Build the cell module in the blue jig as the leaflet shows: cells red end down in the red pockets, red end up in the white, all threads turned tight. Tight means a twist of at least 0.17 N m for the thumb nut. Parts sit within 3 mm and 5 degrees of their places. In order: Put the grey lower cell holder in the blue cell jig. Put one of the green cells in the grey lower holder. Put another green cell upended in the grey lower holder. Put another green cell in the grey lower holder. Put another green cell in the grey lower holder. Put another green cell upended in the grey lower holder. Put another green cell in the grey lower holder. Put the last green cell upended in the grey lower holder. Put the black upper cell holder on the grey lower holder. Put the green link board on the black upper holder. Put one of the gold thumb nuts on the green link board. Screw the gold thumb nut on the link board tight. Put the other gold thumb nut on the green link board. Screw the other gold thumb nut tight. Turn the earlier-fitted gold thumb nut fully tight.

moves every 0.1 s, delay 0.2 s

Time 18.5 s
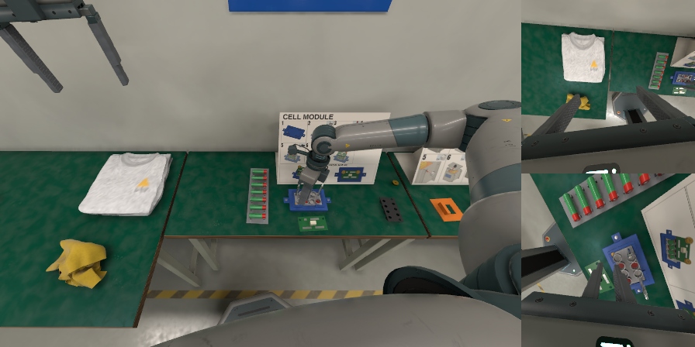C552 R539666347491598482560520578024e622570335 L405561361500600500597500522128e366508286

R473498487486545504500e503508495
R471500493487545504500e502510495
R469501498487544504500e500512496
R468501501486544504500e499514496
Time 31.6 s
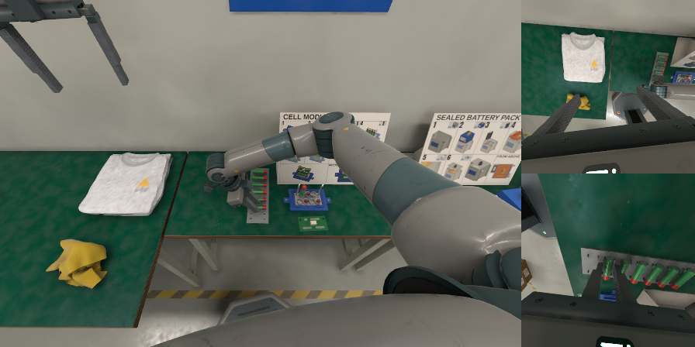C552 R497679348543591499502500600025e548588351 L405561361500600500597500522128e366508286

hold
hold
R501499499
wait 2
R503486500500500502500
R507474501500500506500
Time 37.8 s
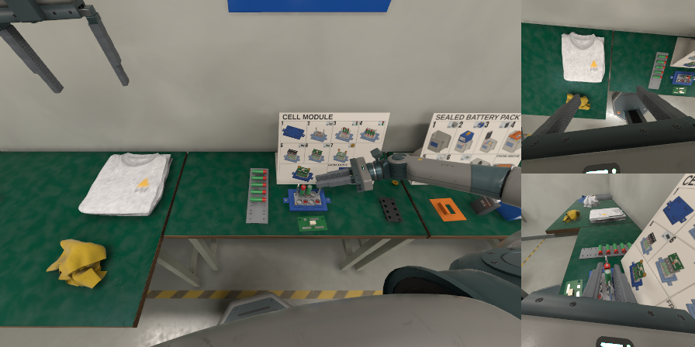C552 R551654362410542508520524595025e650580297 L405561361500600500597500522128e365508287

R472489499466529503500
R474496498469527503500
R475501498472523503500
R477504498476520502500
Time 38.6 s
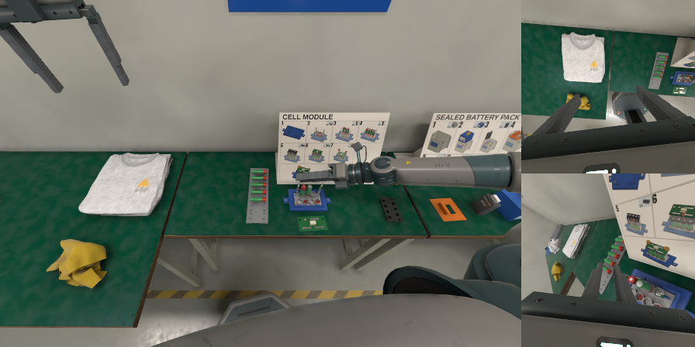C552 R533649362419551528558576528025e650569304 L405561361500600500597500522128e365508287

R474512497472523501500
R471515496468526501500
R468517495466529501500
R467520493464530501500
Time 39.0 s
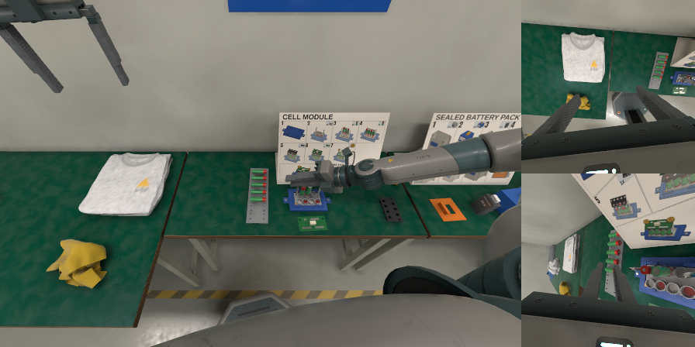C552 R526652361424557531558581495025e641562318 L405561361500600500597500522128e365508287

R467522492463530502500
R467522492463531502500
R468523492463531502500
R469522492465530502500
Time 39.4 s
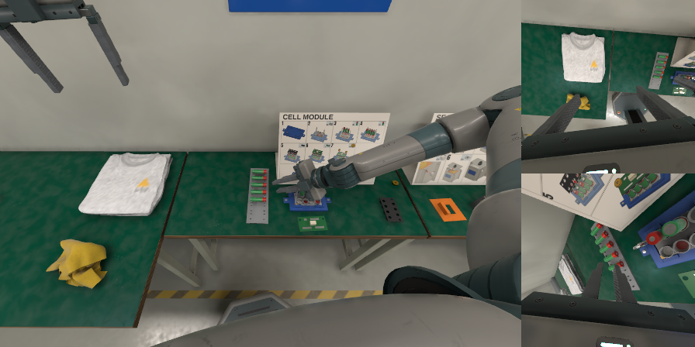C552 R513660359435570528542564435025e626560334 L405561361500600500597500522128e366508287

R471522493467528502500
R475518494472524502500
R481514494478518502500
R489507496487511501500
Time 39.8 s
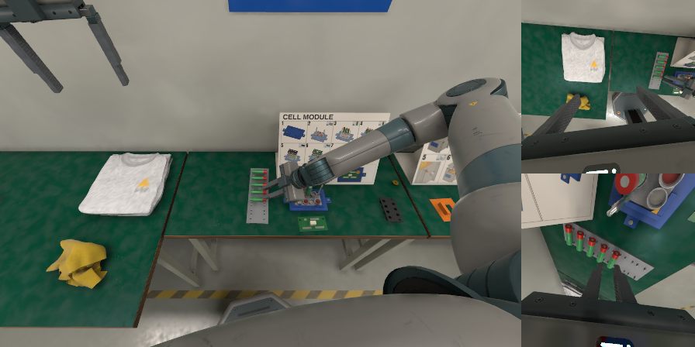C552 R502669356442579518510529405025e611563343 L405561361500600500597500522128e366508286

hold
hold
R500499499
hold
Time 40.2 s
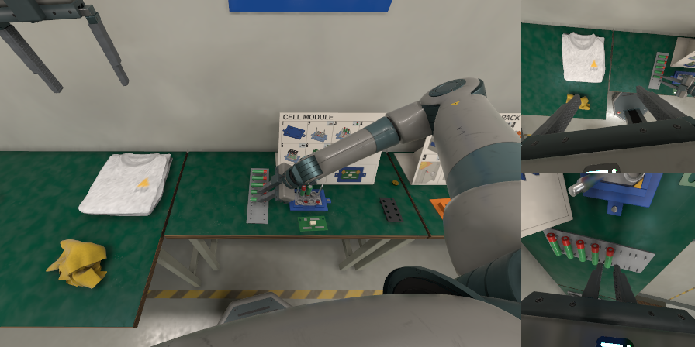C552 R498672355443581513497513401025e604565347 L405561361500600500597500522128e366508286

hold
hold
hold
R501500499
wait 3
R500508501
R499516502
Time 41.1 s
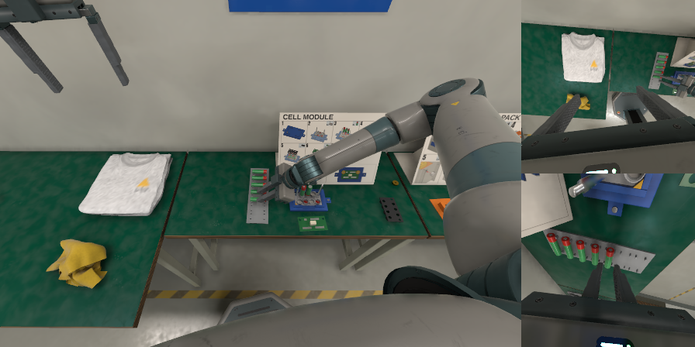C552 R498672356443581513497514401025e604565347 L405561361500600500597500522128e366508286

R499520502
R500517501
R501510501
hold
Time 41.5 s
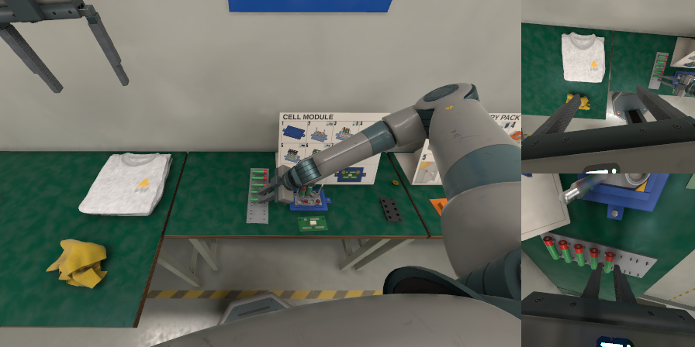C552 R498676356443581513497514401025e603568347 L405561361500600500597500522128e366508286

hold
hold
R500499499500500500476
hold
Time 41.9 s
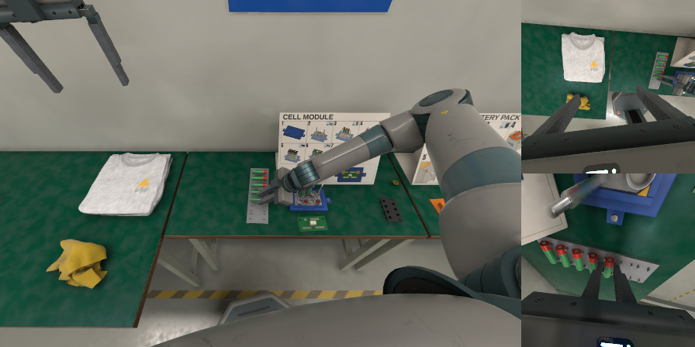C552 R498679357443581513497514401025e603570346 L405561361500600500597500522128e366508286

hold
hold
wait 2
R502486499502498500500
R505474500505495500500
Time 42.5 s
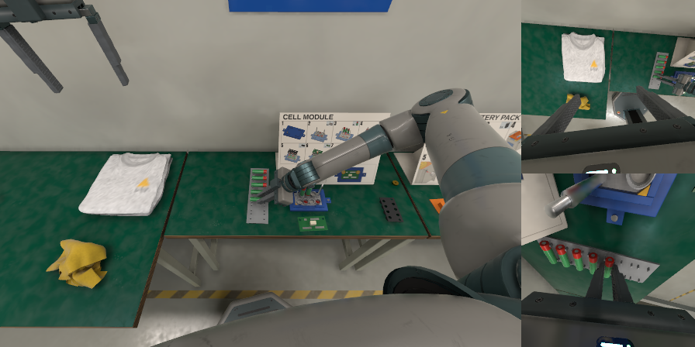C552 R498679357443581513497514401017e602570346 L405561361500600500597500522128e366508286

R513467501514486499500
R520468502523477498500
R526472503530470497500
R528475503532468497500
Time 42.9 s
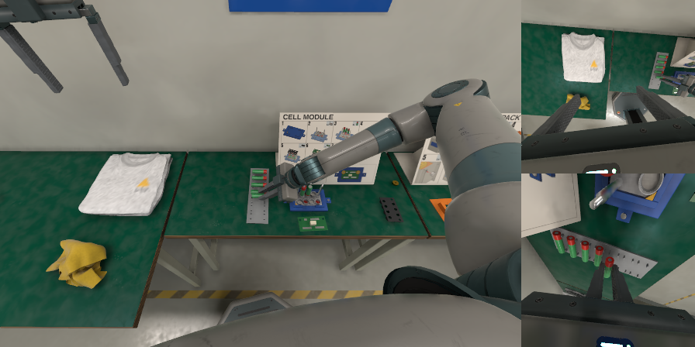C553 R500672357442580514504520402017e606565346 L405561361500600500597500522128e366508286

R528477503533467497500
R528477503533467497500
R528477503533467497500
R528477502533467497500
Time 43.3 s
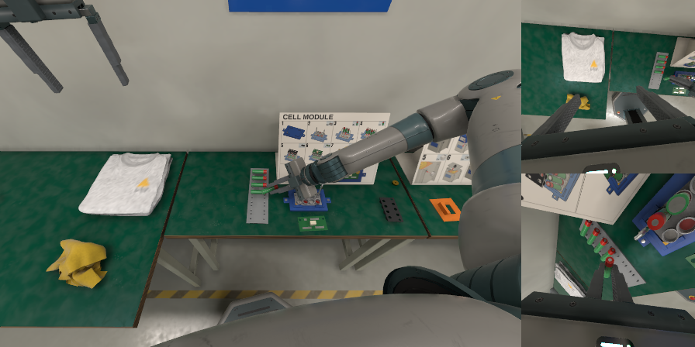C552 R509663359438575521539554425017e617557341 L405561361500600500597500522128e365508286

R527477502533467497500
R528478501533467498500
R528478501532467498500
R528478501532468497500
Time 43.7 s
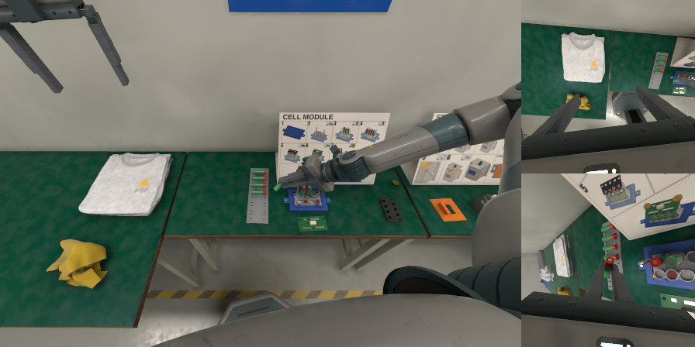C552 R520654360430567524564574482017e629552332 L405561361500600500597500522128e365508286

R528479501533468497500
R529481501533467497500
R530486500533467497500
R532491500533467497500
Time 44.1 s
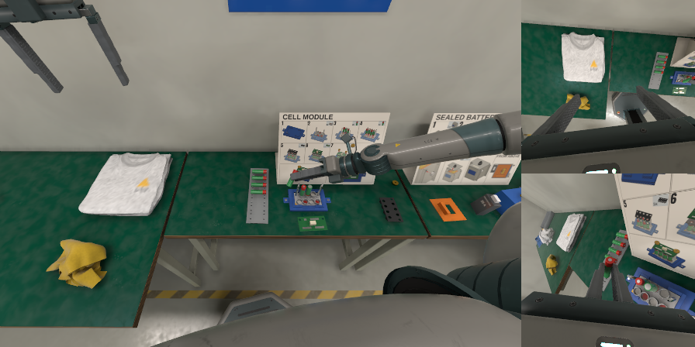C552 R530647361423560520563568538017e641552319 L405561361500600500597500522128e365508287

R533497500533467497500
R533500500532468498500
R532503500532468498500
R529504500530470498500
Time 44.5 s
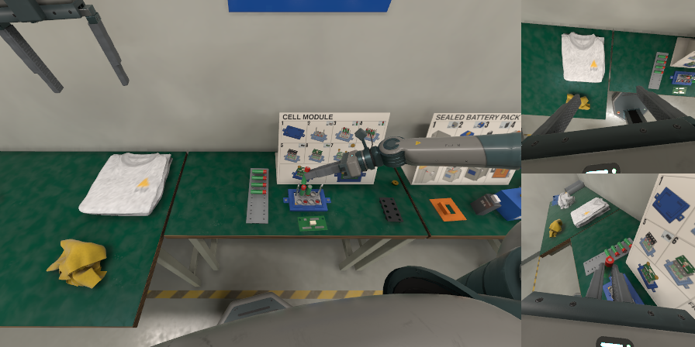C552 R542644362418557510539540583017e649559307 L405561361500600500597500522128e365508287

R525504500526475498500
R519503499520481498500
R511502499512489498500
R504500499505495499500
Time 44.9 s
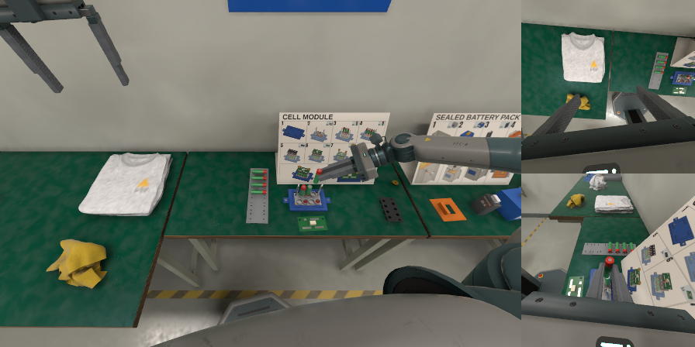C552 R552646362417556501507507600017e651562302 L405561361500600500597500522128e365508287

hold
R499499499
hold
hold
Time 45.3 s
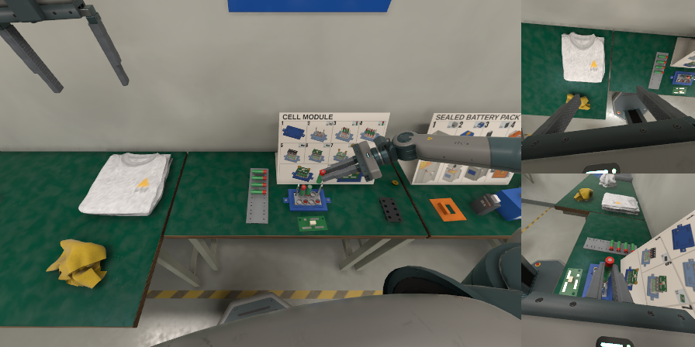C552 R554646362418557500500500600017e651563302 L405561361500600500597500522128e365508287

hold
hold
hold
R498499499
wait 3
R499512499
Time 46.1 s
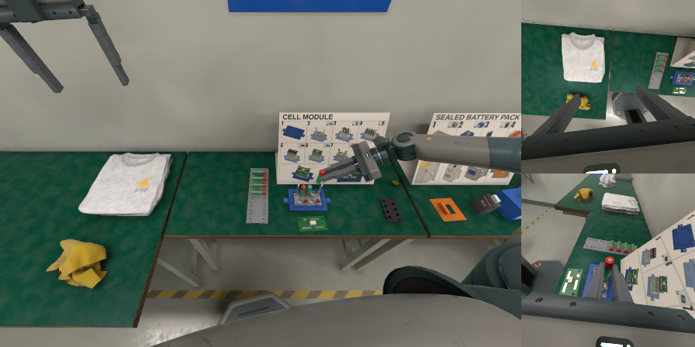C552 R554646362418557500500500600017e651563302 L405561361500600500597500522128e365508287

R498527499501500500500
R498542499e487519517
R499548499
R500543499
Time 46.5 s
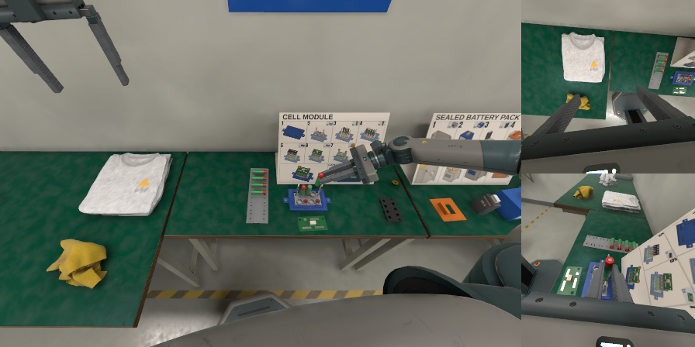C552 R554652362418557500500500600017e650565304 L405561361500600500597500522128e365508287

R500532499
R500522499
R499515498
R499509498
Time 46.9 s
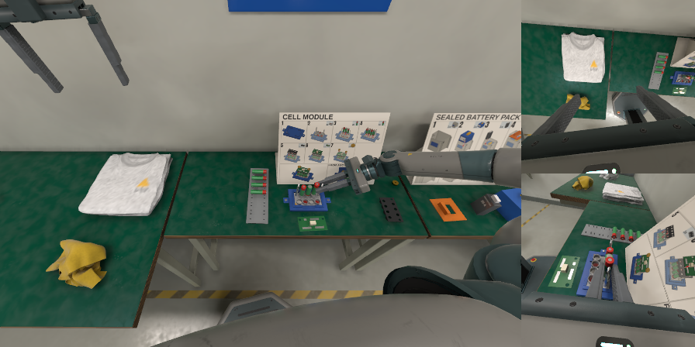C553 R554667362418557500500499600017e646572308 L405561361500600500597500522128e365508286

hold
R499500499
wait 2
R499500499500500499510
R499500499500500499508
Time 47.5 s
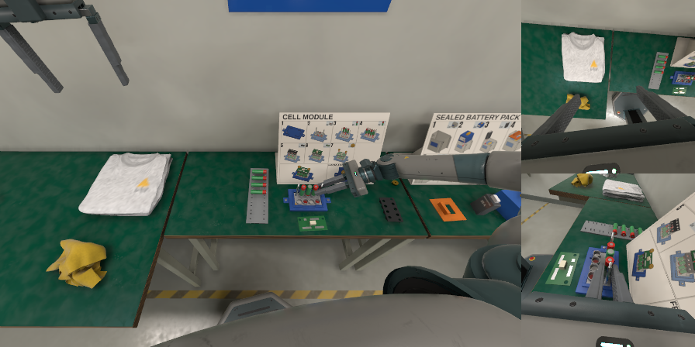C552 R554670362418557500500499600017e645575309 L405561361500600500597500522128e365508287

hold
hold
hold
hold
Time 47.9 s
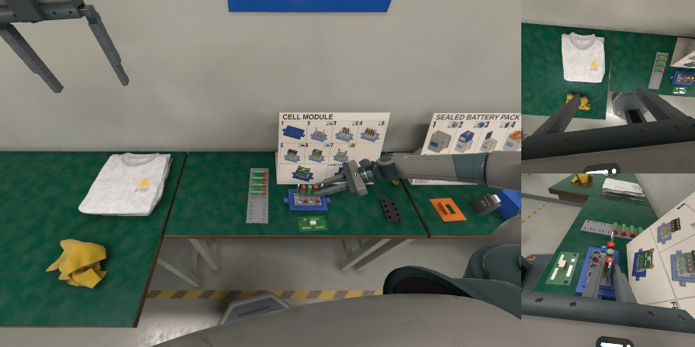C552 R554671362418558500500499600025e645575309 L405561361500600500597500522128e365508287

R509487499
R518473499498501500500
R522456499491506500500
R516446499482512499500
R500449499473518498500
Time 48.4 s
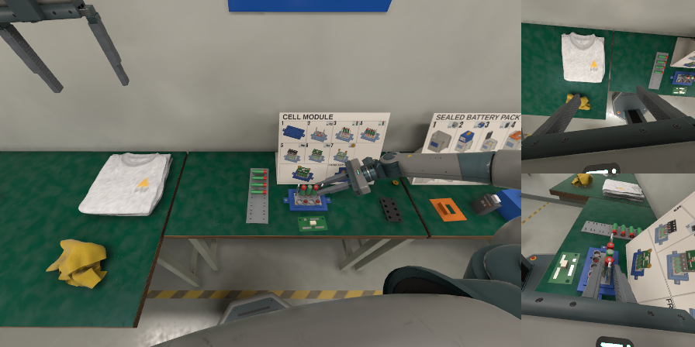C552 R555668362418558500500500600025e647572307 L405561361500600500597500522128e365508286

R483458499466521497500e500476506
R470467500461524497500
R465471501459527497500
R464477500458528496500
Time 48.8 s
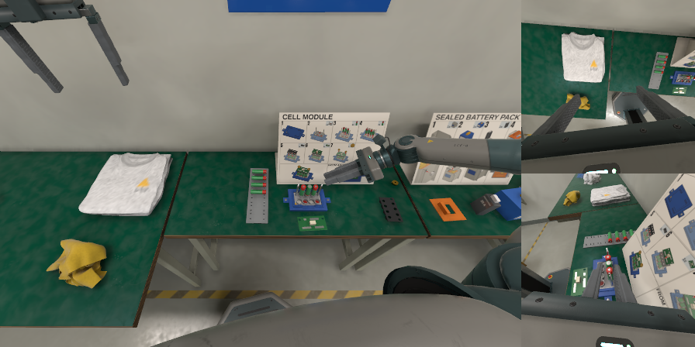C552 R558650362420559499519528594025e651562303 L405561361500600500597500522128e365508287

R464484500458529496500
R463495500459530495500
R462507500460531494500e473490537
R461517501461532493500e470492539
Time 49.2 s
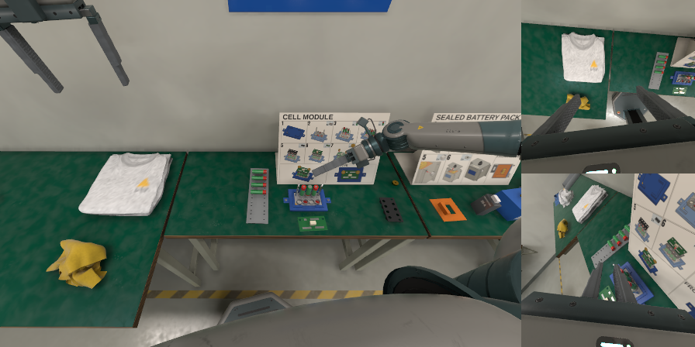C552 R546642363422562494548566557025e647557310 L405561361500600500597500522128e365508287

R461523502461533493500e467496539
R461526502462534493500
R461525502463535494500
R462527501464535495500
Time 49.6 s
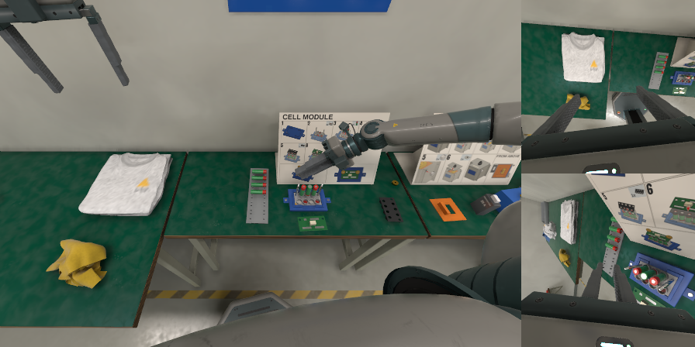C552 R532646363424565493565576498025e637554323 L405561361500600500597500522128e365508287

R462527501465536495500
R462527502466537496500
R462527502466537496500
R463527502467537497500
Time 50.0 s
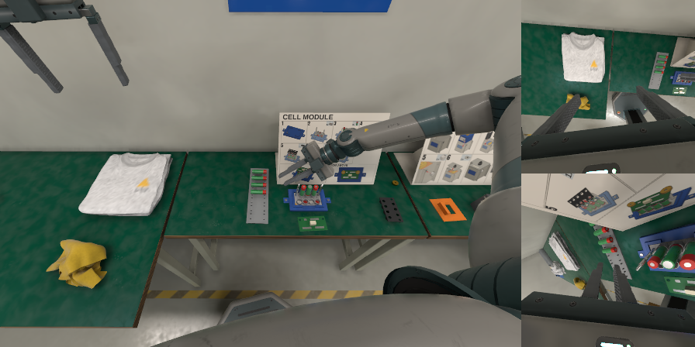C552 R518656364426567495556556439025e623554336 L405561361500600500597500522128e365508286

R464526502469536497500
R470523502473531498500
R476518501479525498500
R485511500487516499500
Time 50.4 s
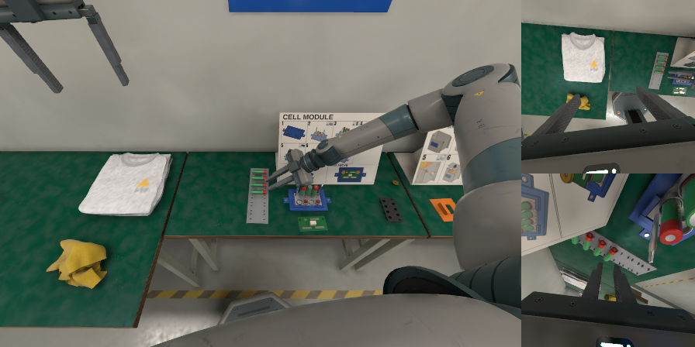C553 R506665365428569499525525407025e609557345 L405561361500600500597500522128e366508286

hold
hold
hold
hold
